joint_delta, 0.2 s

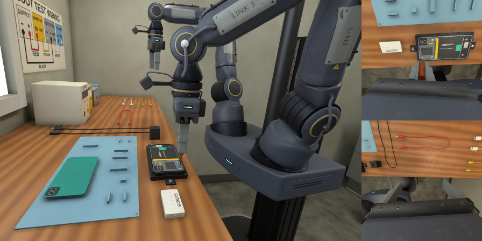R joints -5 -1 -13 91 -20 88 -8, 362 -360 1070, 0 0 -100, 0 -100 0, 110. L joints -5 19 10 112 -27 58 -163, 395 165 900, 0 0 -100, -24 -97 0, 14. Torso joints 437. Camera 550 571 1085, -33 -90 -27, -94 32 7

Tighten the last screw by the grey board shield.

L500499500500501502497487
